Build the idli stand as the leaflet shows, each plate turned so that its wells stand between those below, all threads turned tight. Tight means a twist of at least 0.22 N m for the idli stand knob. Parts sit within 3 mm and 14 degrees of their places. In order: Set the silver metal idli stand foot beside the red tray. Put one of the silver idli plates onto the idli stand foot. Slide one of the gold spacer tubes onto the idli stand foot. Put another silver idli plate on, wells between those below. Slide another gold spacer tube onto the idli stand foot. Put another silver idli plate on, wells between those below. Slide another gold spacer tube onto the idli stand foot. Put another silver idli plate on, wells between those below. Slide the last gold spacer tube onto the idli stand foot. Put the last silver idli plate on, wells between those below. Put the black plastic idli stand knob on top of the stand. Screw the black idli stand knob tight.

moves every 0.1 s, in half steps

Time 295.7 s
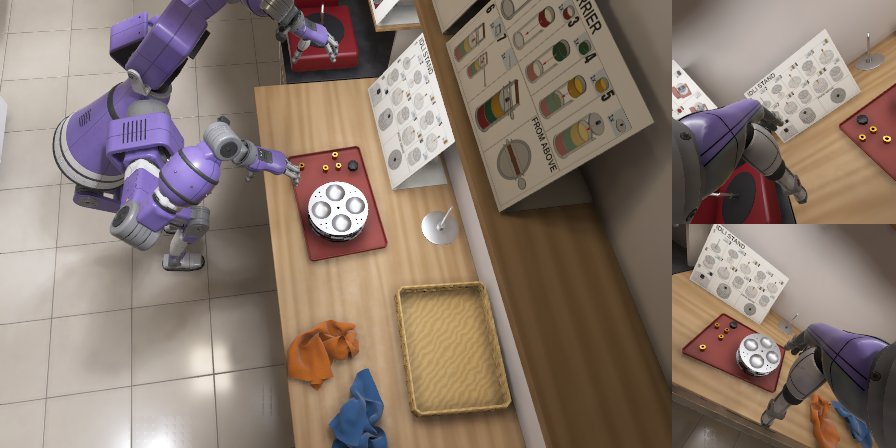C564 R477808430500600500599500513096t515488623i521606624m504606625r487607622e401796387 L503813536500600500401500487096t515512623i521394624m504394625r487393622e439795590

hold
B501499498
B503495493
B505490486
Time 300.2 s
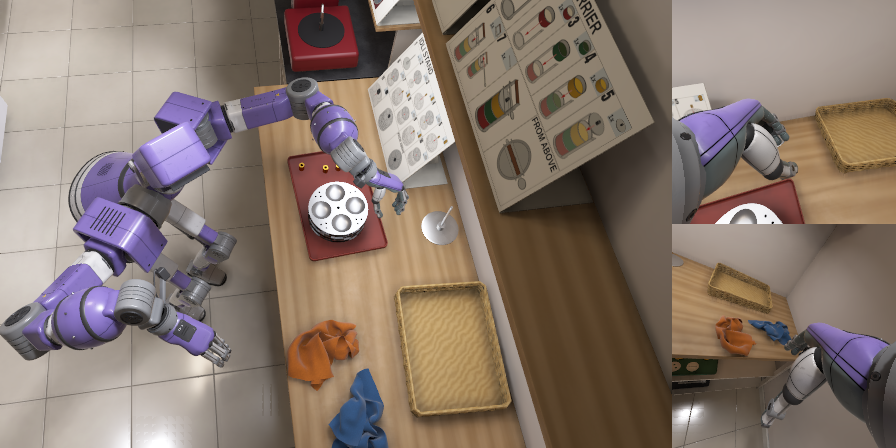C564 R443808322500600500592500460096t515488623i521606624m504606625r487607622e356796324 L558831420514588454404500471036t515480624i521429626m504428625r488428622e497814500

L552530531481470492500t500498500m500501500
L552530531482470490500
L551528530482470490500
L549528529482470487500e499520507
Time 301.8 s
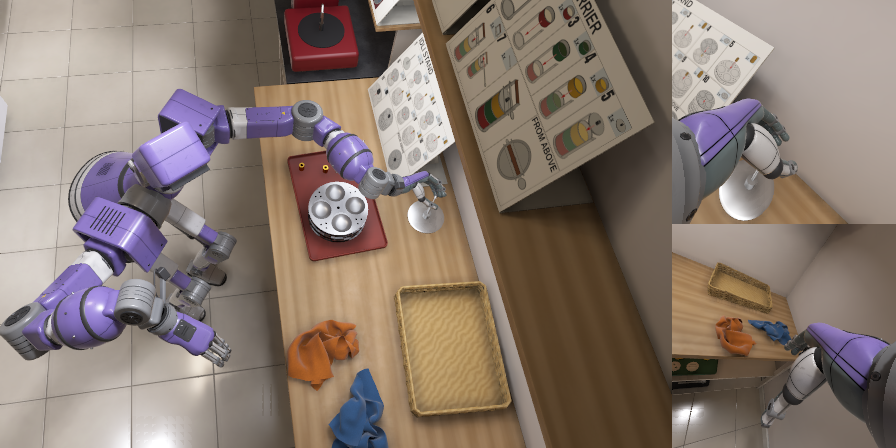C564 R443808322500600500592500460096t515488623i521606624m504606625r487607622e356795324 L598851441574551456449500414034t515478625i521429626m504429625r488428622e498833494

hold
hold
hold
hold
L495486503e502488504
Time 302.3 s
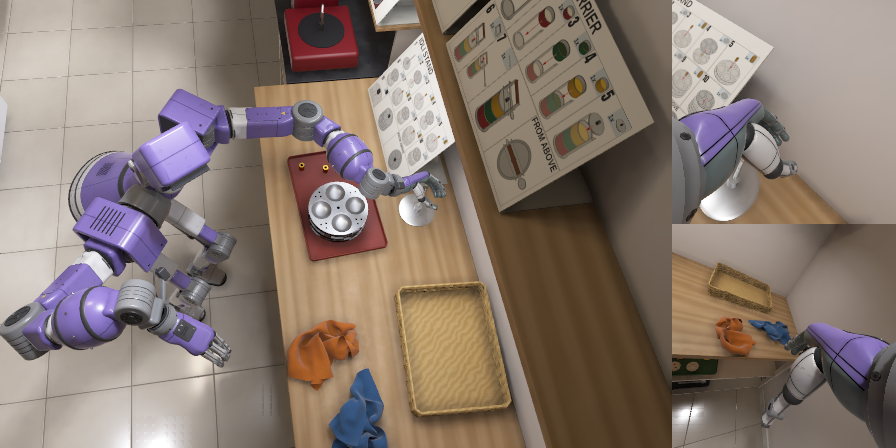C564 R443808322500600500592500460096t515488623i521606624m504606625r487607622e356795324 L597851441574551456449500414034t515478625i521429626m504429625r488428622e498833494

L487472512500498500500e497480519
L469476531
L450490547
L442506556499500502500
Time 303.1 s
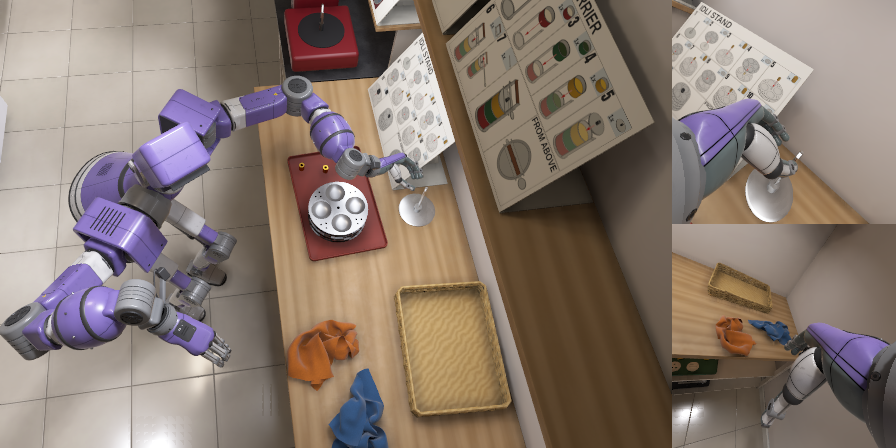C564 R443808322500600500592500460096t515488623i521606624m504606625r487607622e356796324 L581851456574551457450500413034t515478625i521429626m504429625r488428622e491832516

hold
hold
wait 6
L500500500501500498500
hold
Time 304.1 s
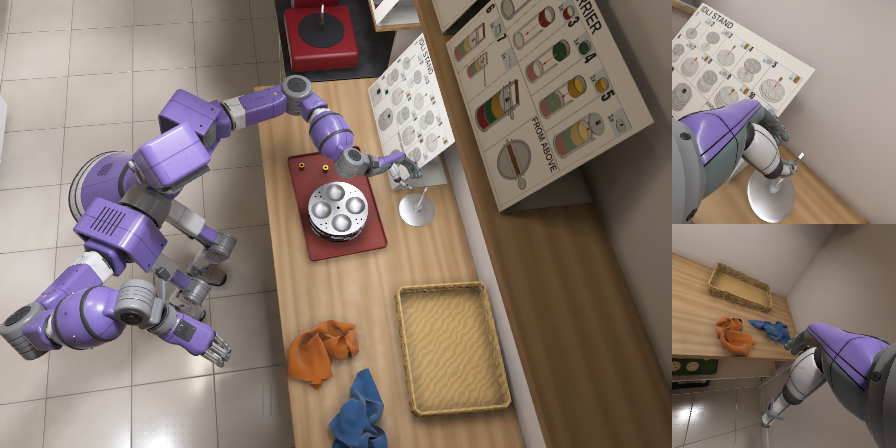C564 R443808322500600500592500460096t515488623i521606624m504606625r487607622e356796324 L581851457575551457450500413034t515478625i521429626m504429625r488428622e490832517

hold
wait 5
L499498502499500502500
hold
hold
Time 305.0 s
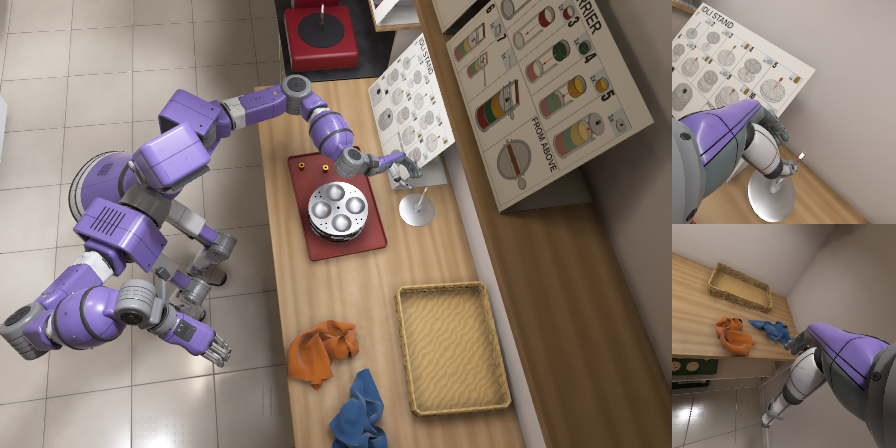C564 R443808322500600500592500460096t515488623i521606624m504606625r487607622e356796324 L580851457574551457450500413034t515478625i521429626m504429625r488428622e490832517

hold
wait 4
L511508493t500495500i500505500m500505500r500505500
L522516487500502500500
L529520485t500495500m500505500r500505500
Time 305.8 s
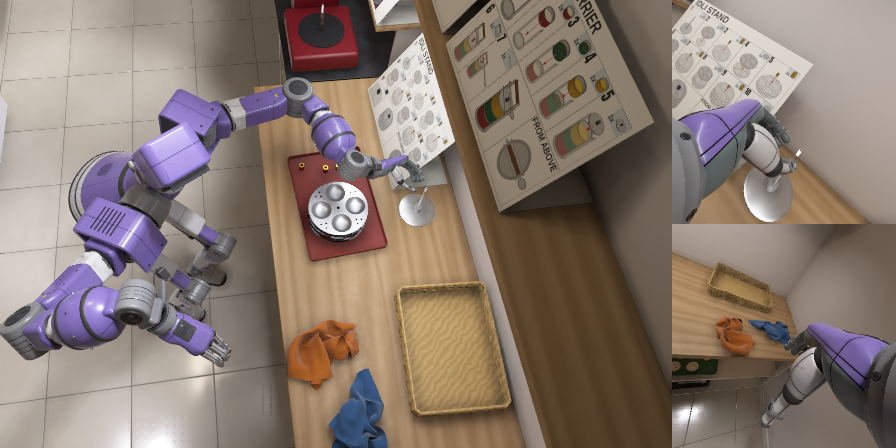C564 R443808322500600500592500460096t515488623i521606624m504606625r487607622e356796324 L583853455574551456449500414025t515474625i521433626m504433625r488432622e491833515

L529520485t500496499i500503499m500501499
L526518485t500499500i500501500m500501500
L522516487
L514508493
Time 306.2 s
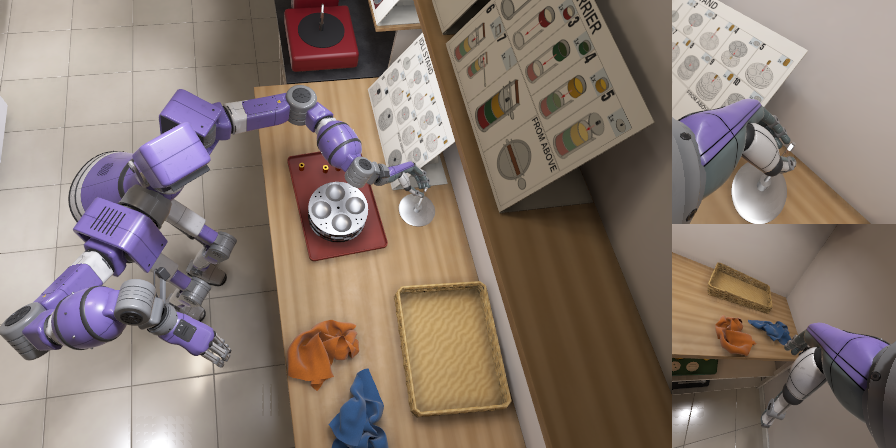C564 R444808322500600500592500460096t515488623i521606624m504606625r487607622e356796324 L589857452574551456449500414022t515472624i521435626m504434625r488434622e494835510

L504502498
hold
Lt500497500i500504500m500503500r500503500
Lt500495500i500506500m500505500r500505500
Li500506500m500505500r500505500
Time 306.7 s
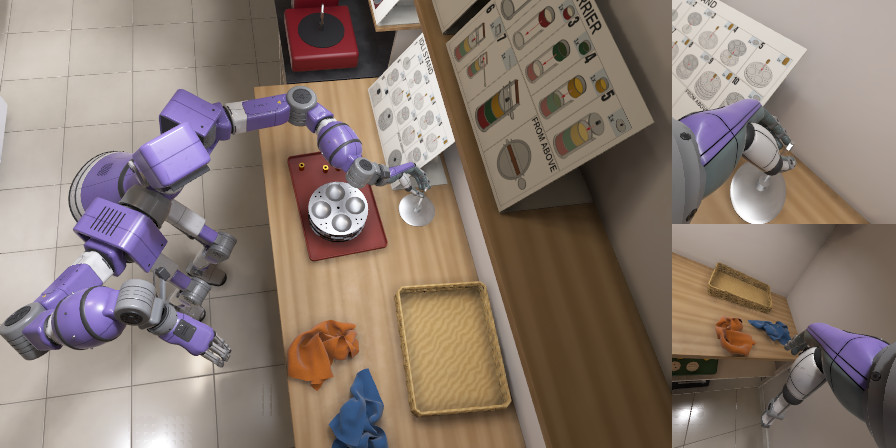C564 R443808322500600500592500460096t515488623i521606624m504606625r487607622e356796324 L589857452574551456449500414017t516470624i521438626m504437625r488437622e494835509

Lt499495500i500506500m500505500r500505500
Lt499495500i500506500m500505500r500505500
Lt500495500i500506500m500505500r500505500
Lt500495500i500502499m500505500r500505500
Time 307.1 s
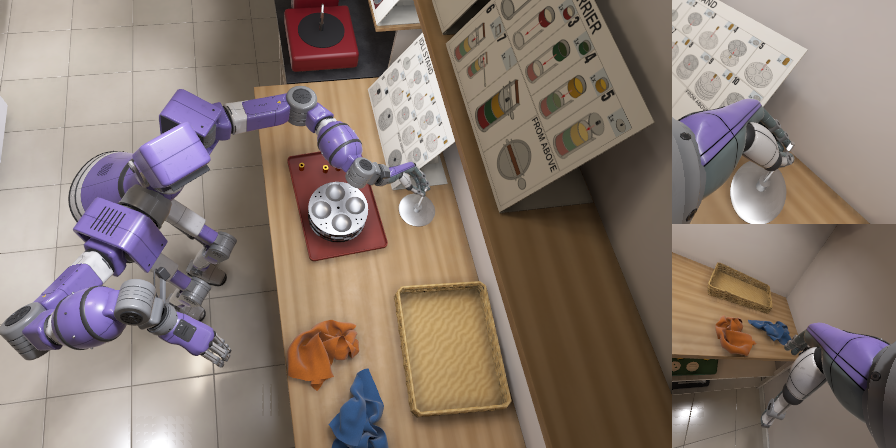C564 R443808322500600500592500460096t515488623i521606624m504606625r487607622e356796324 L589857452574551456449500414006t515464625i521444626m504443626r488443622e494835509

Lt500495500m500505500r500506500
Lt500498499i500504498m500501499r500507500
Lt501493497i500508498m500501498
Lt501488495i499511497m500503498
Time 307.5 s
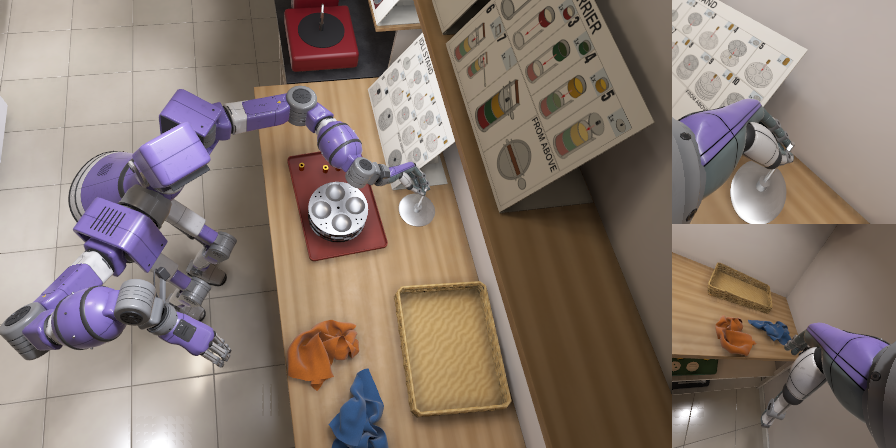C564 R443808322500600500592500460096t515488623i521606624m504606625r487607622e356796324 L589857452574551456449500414003t515463625i521444626m504445625r488450622e494835509

Lt502485494i499512496m500504498
Lt502486495
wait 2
L500478500
L500456500
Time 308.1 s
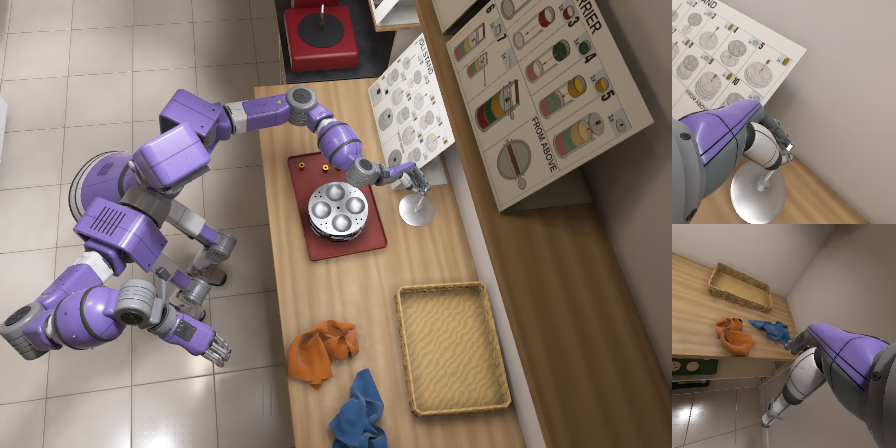C564 R444808322500600500592500460096t515488623i521606624m504606625r487607622e356796324 L589856452574552456449500414001t514462624i522445626m504446625r488451622e494834509

L500434500e503470500
L497426500e503466500
L497424500e504470495
L494430498500502500500e501472498
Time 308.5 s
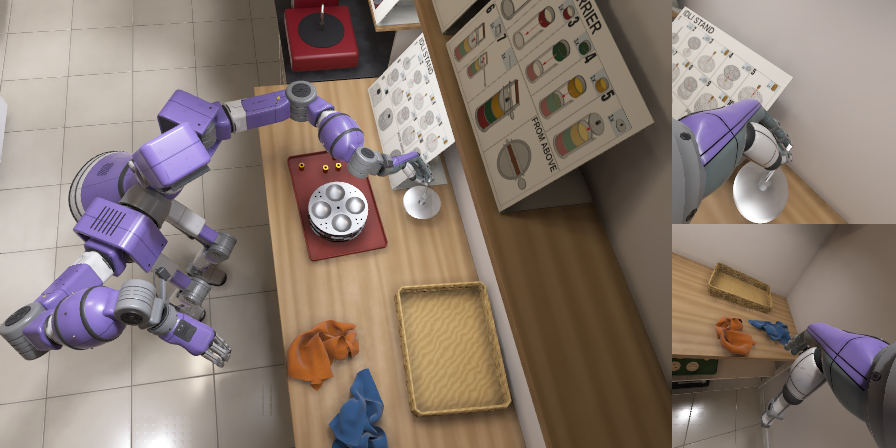C564 R444808322500600500592500460096t515488623i521606624m504606625r487607622e356796324 L589841452574551456449500414001t514462624i522445626m504446625r488451622e494828509

L479442488501510498500e495476512
L460454476501518498500
L442474467500528500500
L428490458500534500500
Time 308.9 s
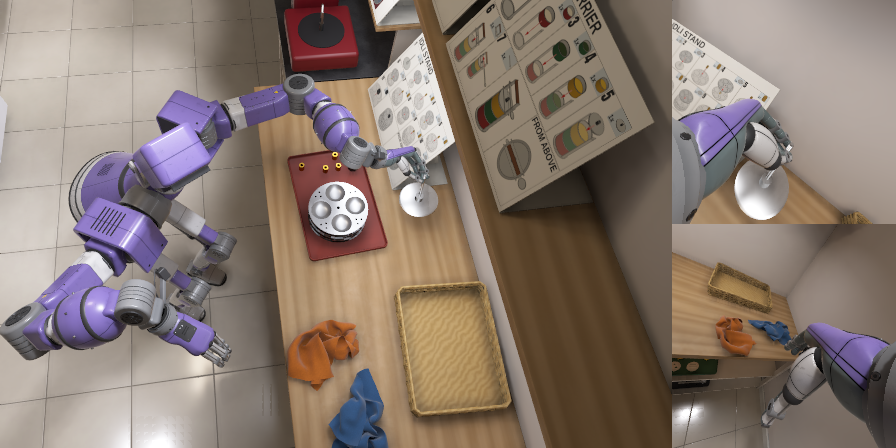C564 R444808322500600500592500460096t515488623i521606624m504606625r487607622e356796324 L580831447568551447438500421001t513462624i522445626m504446625r488451622e492825513

L422500455500536500500t505487496
L424500454500538500500e478500539
L424498451500538500500e480496533
L424498451499538502500e482498527
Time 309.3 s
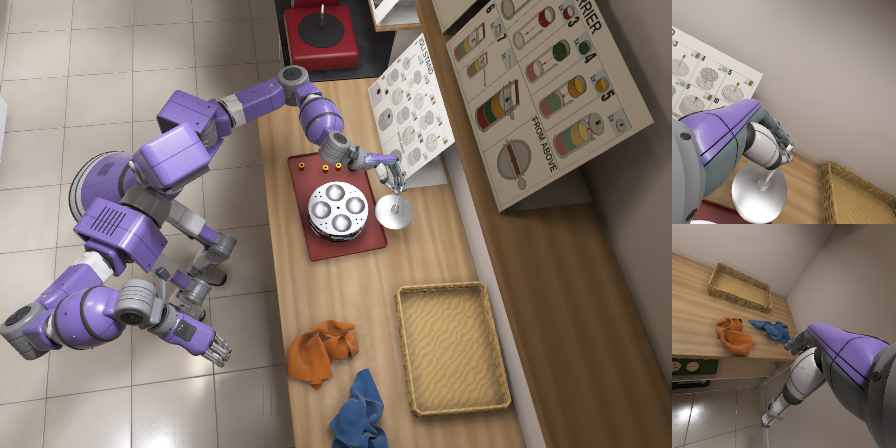C564 R444808322500600500592500460096t515488623i521606624m504606625r487607622e356796324 L563831436551551431419501441001t514462624i522445626m504446625r488451622e488825521

L424500454499538502500e485500521
L422500453500538500500e486500520
L422500450500538500500e490500515
L424498451500538500500e491498514
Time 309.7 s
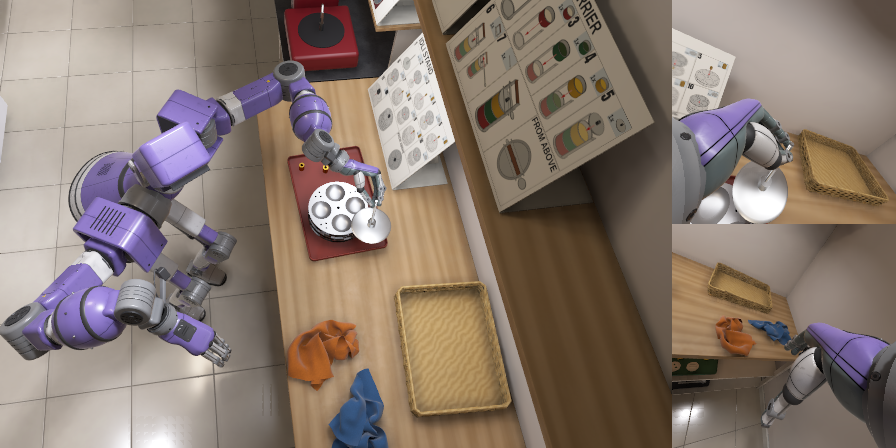C564 R444808322500600500592500460096t515488623i521606624m504606625r487607622e356796324 L545832425530551420406500466001t514462624i522445626m504446624r488451622e485825525

L424498451500538500500e495496506
L425496450499538502500
L423500448499540502500
L423500448500538500500
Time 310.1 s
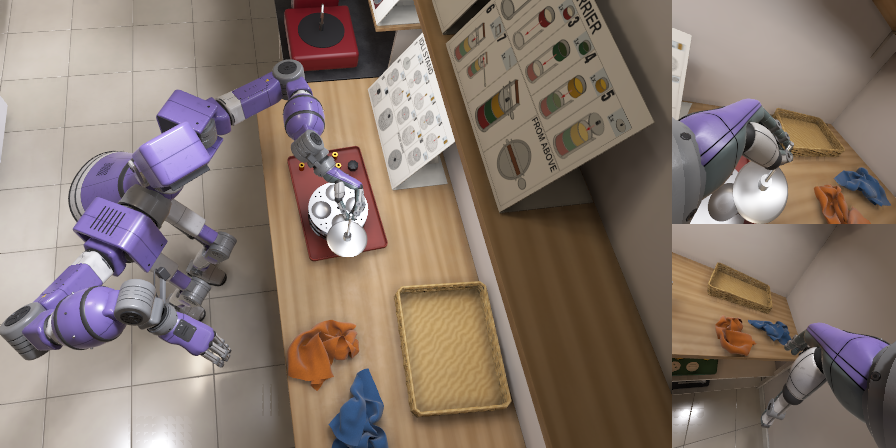C564 R444808322500600500592500460096t515488623i521606624m504606625r487607622e356796324 L528832414506551414400500493001t514462624i522445626m504446624r488451622e485825525

L423498448500538500500
L425498450500538500500e511496483
L425498450500538500500e514496480
L428498452500536500500e515494476
